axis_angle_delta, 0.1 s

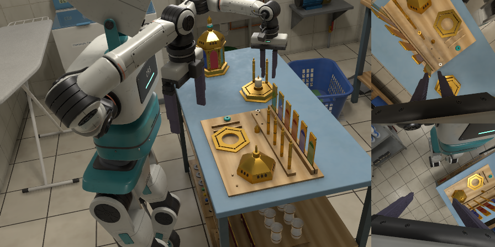R 320 -220 403, 0 0 -100, 32 95 0, 128. L 517 354 205, 0 1 -100, -99 15 0, 29. Base. Camera 534 -1049 982, -21 79 -58, 98 19 -10

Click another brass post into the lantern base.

right position: 0.0 0.0 0.0
left position: 0.3 -5.4 0.3; rotation: -0.99 0.12 -0.12 0.3
